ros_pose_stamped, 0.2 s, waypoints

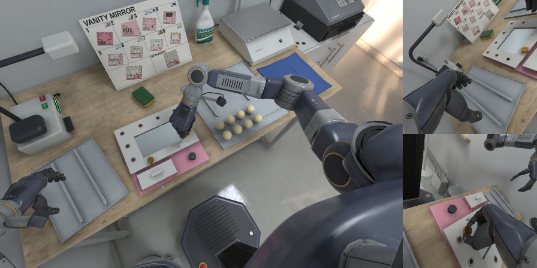R 454 -12 956, 0 0 -100, -50 87 0, 9, tips 15 30 124, 15 63 125, 7 45 62, -10 43 56, -22 41 51. L 417 422 1043, 0 0 -100, -94 33 0, 74, tips 15 -2 125, 21 -91 126, 4 -91 125, -13 -92 122, -28 -94 108. Base. Camera 153 118 1611, 37 -24 -90, -49 -87 3
right_pose: {position: {x: 0.4542, y: -0.0115, z: 0.9563}, orientation: {x: -0.257, y: 0.966, z: -0.002, w: 0.001}}
right_gripper: {position: 0.0092}
right_thumb: {thumb_x: 0.0152, thumb_y: 0.0300, thumb_z: 0.1239}
right_index: {index_x: 0.0151, index_y: 0.0634, index_z: 0.1255}
right_middle: {middle_x: 0.0068, middle_y: 0.0451, middle_z: 0.0623}
right_ring: {ring_x: -0.0100, ring_y: 0.0427, ring_z: 0.0561}
right_little: {little_x: -0.0217, little_y: 0.0411, little_z: 0.0509}
left_pose: {position: {x: 0.4167, y: 0.4216, z: 1.0427}, orientation: {x: -0.577, y: 0.817, z: -0.002, w: 0.000}}
left_gripper: {position: 0.0744}
left_thumb: {thumb_x: 0.0152, thumb_y: -0.0020, thumb_z: 0.1246}
left_index: {index_x: 0.0212, index_y: -0.0914, index_z: 0.1256}
left_middle: {middle_x: 0.0041, middle_y: -0.0914, middle_z: 0.1253}
left_ring: {ring_x: -0.0128, ring_y: -0.0916, ring_z: 0.1216}
left_little: {little_x: -0.0278, little_y: -0.0937, little_z: 0.1076}
base: {forward: 0.0000, left: 0.0000, turn_left: 0.000}

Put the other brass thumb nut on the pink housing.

right_pose: {position: {x: 0.4360, y: 0.0230, z: 0.9554}, orientation: {x: -0.352, y: 0.936, z: 0.000, w: 0.001}}
right_gripper: {position: 0.0000}
right_thumb: {thumb_x: 0.0158, thumb_y: 0.0398, thumb_z: 0.1215}
right_index: {index_x: 0.0171, index_y: 0.0530, index_z: 0.1226}
right_middle: {middle_x: 0.0068, middle_y: 0.0452, middle_z: 0.0623}
right_ring: {ring_x: -0.0101, ring_y: 0.0429, ring_z: 0.0560}
right_little: {little_x: -0.0212, little_y: 0.0406, little_z: 0.0514}
left_pose: {position: {x: 0.4166, y: 0.4219, z: 1.0426}, orientation: {x: -0.577, y: 0.817, z: -0.002, w: 0.001}}
left_gripper: {position: 0.0747}
left_thumb: {thumb_x: 0.0151, thumb_y: -0.0026, thumb_z: 0.1245}
left_index: {index_x: 0.0211, index_y: -0.0907, index_z: 0.1255}
left_middle: {middle_x: 0.0042, middle_y: -0.0908, middle_z: 0.1252}
left_little: {little_x: -0.0278, little_y: -0.0938, little_z: 0.1077}
base: {forward: -0.0001, left: 0.0000, turn_left: 0.000}
